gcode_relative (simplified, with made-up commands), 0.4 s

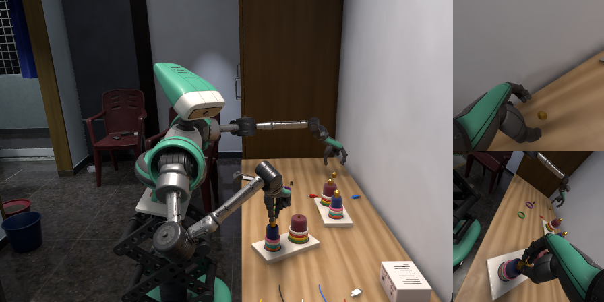R 400 -297 141, 1 1 -100, 32 95 1, 7, tips 15 35 125, 24 58 125, 6 57 124, -10 40 66, -21 39 60. L 751 329 80, 0 0 -100, -100 -7 0, 64, tips 15 -7 125, 24 -86 125, 7 -86 126, -10 -40 66, -22 -39 60. Base. Camera 313 -1359 742, -5 94 -33, 100 4 -4

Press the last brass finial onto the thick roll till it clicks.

T1 G91 G1 X-0.2 Y-0.1 Z-10.8 A0.0 B0.0 C0.0 S7.5
T1 M100 (middle) -0.2 0.0 1.1
